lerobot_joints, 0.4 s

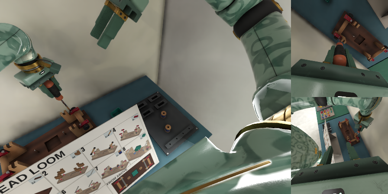R joints 96 49 -63 107 148 -90 1, 414 -100 468, 0 71 -70, 100 0 0, 44. L joints 84 12 -74 59 112 -117 -62, 583 99 231, 4 1 -100, -57 82 -2, 29. Torso joints 423. Base. Head -31 50. Camera 105 -39 609, 55 -32 -77, -51 -86 0
{"right_j1.pos": 96.2, "right_j2.pos": 48.7, "right_j3.pos": -63.5, "right_j4.pos": 107.3, "right_j5.pos": 148.1, "right_j6.pos": -90.1, "right_j7.pos": 0.7, "right_grip.pos": 40, "left_j1.pos": 83.8, "left_j2.pos": 11.8, "left_j3.pos": -73.8, "left_j4.pos": 58.5, "left_j5.pos": 112.0, "left_j6.pos": -117.5, "left_j7.pos": -61.8, "left_grip.pos": 26, "t1.pos": 423.2, "forward.pos": 0.0, "left.pos": 0.0, "turn_left.pos": 0.0, "pan.pos": -30.7, "tilt.pos": 50.5}

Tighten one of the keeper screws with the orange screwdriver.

{"right_j1.pos": 96.2, "right_j2.pos": 48.7, "right_j3.pos": -63.5, "right_j4.pos": 107.4, "right_j5.pos": 148.1, "right_j6.pos": -90.1, "right_j7.pos": 0.7, "right_grip.pos": 40, "left_j1.pos": 84.9, "left_j2.pos": 12.1, "left_j3.pos": -75.1, "left_j4.pos": 58.8, "left_j5.pos": 113.8, "left_j6.pos": -117.4, "left_j7.pos": -51.0, "left_grip.pos": 17, "t1.pos": 423.2, "forward.pos": -0.1, "left.pos": -0.1, "turn_left.pos": 0.0, "pan.pos": -30.8, "tilt.pos": 50.4}
